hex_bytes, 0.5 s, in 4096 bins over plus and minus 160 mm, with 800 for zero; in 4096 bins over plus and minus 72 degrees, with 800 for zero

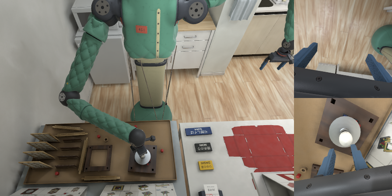R -77 975 291, -1 100 -2, 53 -1 -85, 36. L 839 831 818, 0 100 0, -100 0 2, 110. Base. Camera 1146, -3 82 57, 100 3 0

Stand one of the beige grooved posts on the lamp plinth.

42B3C88E373376463CAD47FB80F7F4800800800000800800800
